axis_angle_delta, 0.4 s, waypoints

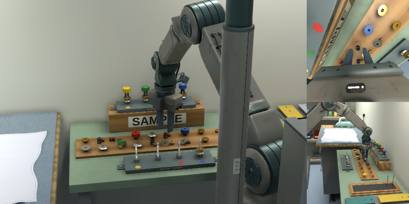R 615 103 51, 0 0 -100, -82 -58 0, 31. Base. Camera -845 465 791, 90 -20 -40, -22 -97 -2

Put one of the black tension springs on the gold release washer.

position: 0.0 0.0 -2.7
base: 0.0 0.0 0.0
